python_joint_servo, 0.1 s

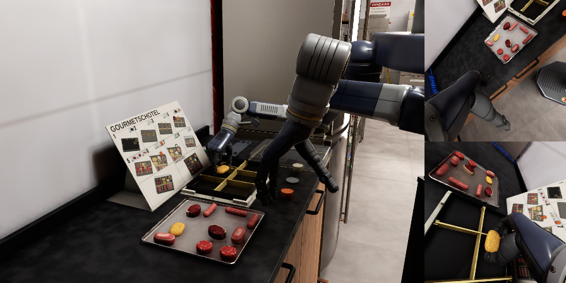R joints 81 55 -74 84 81 -73 -48, 474 -371 61, 1 2 -100, 74 67 2, 35, tips 15 10 125, 15 76 125, 6 44 67, -10 40 60, -21 40 54. L joints -44 95 67 110 -88 -112 -99, 380 231 263, -30 22 -93, -76 53 37, 96, tips 15 12 123, 21 -106 124, 4 -106 125, -13 -107 122, -28 -104 102. Torso joints 671. Base. Camera 567 792 549, -5 -95 -31, -100 6 -3
right.servo_j([1.406, 0.966, -1.296, 1.470, 1.422, -1.279, -0.845])
right.gripper.move(0.035)
right.move_thumb(0.015, 0.010, 0.125)
right.move_index(0.015, 0.076, 0.125)
right.move_middle(0.006, 0.044, 0.067)
right.move_ring(-0.010, 0.040, 0.060)
right.move_little(-0.021, 0.040, 0.054)
left.servo_j([-0.776, 1.666, 1.165, 1.926, -1.534, -1.960, -1.724])
left.gripper.move(0.096)
left.move_thumb(0.015, 0.012, 0.123)
left.move_index(0.021, -0.106, 0.124)
left.move_middle(0.004, -0.106, 0.125)
left.move_ring(-0.013, -0.107, 0.122)
left.move_little(-0.028, -0.104, 0.102)
torso.move(0.671)
base.move(0.000, 0.000, 0.000)

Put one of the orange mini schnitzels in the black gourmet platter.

right.servo_j([1.309, 1.035, -1.235, 1.257, 1.543, -1.352, -1.092])
right.gripper.move(0.020)
right.move_thumb(0.015, 0.018, 0.124)
right.move_index(0.016, 0.068, 0.124)
right.move_middle(0.006, 0.044, 0.065)
right.move_ring(-0.010, 0.040, 0.058)
right.move_little(-0.021, 0.040, 0.053)
left.servo_j([-0.775, 1.666, 1.164, 1.927, -1.535, -1.961, -1.726])
